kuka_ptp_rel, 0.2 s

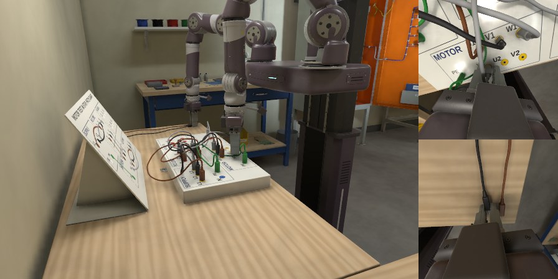R joints 56 73 -2 103 -1 6 -63, 270 -501 835, 0 0 -100, 14 -99 0, 12. L joints -31 23 65 93 53 0 -52, 277 58 883, -1 1 -100, -49 -87 0, 24. Torso joints 836. Base. Camera 635 876 1210, -29 -90 -31, -95 32 -3

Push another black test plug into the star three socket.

R: PTP_REL {A1 -0.58, A2 -3.39, A3 0.73, A4 2.44, A5 -9.83, A6 -0.22, A7 8.87}
R: GRIP(0.0)
L: PTP_REL {A1 0.01, A2 -0.56, A3 -2.07, A4 2.61, A5 -0.13, A6 0.01, A7 0.11}
